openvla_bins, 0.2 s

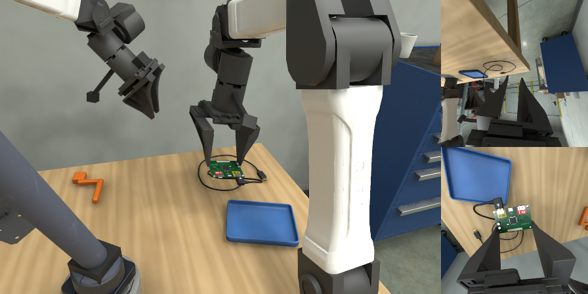R 8 26 582, -19 88 43, -92 -1 -38, 64. L -163 -84 716, 64 67 37, 26 -64 72, 24. Camera 421, 6 -85 -52

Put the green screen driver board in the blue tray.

131 138 120 136 94 97 184 128 128 128 127 127 128 81
